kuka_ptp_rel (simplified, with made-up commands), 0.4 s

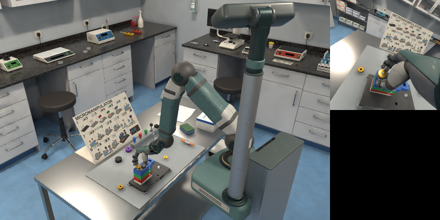R joints -18 42 131 -35 29, 501 178 135, 4 32 -95, 100 -8 2, 35, tips 15 22 124, 24 72 125, 7 72 125. Torso joints 840. Base. Camera -471 874 1125, 65 -58 -49, -67 -74 0

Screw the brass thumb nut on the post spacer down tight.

PTP_REL {A1 -2.15, A2 -1.10, A3 -1.40, A4 3.10, A5 -30.68}
GRIP(34.7)
